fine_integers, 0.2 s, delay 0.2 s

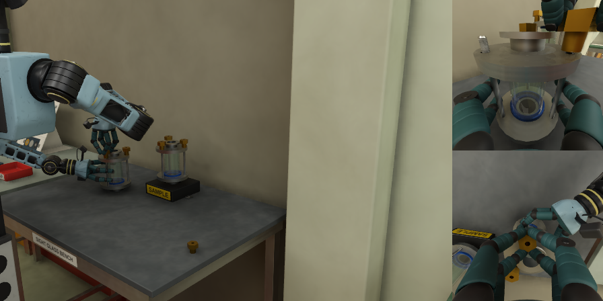R 431 3 173, 0 0 -100, -1 100 0, 1, tips 19 -9 130, 19 8 130, -19 9 130, -19 -8 130. L 469 22 74, 62 -77 -17, -78 -63 0, 84, tips 19 50 132, 19 -51 132, -19 -51 132, -19 50 132. Base. Camera -738 -1191 617, 84 48 -27, 50 -87 0
43124,293,17318,109,-31399,-22,104,1885,-916,13027,1857,808,13001,-1857,903,13009,-1857,-765,13029,46943,2208,7406,18551,-8844,15600,8449,1853,4961,13153,1857,-5108,13171,-1857,-5108,13198,-1857,4978,13180,0,0,0

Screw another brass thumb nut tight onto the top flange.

43138,295,17507,4208,-31097,-8,2257,1883,-1891,13073,1857,2042,13105,-1857,1911,13059,-1857,-1917,13077,46925,2253,7412,18577,-8829,15566,6934,1853,2845,13218,1857,-1955,13072,-1857,-2254,13111,-1857,2394,13115,-8,4,2
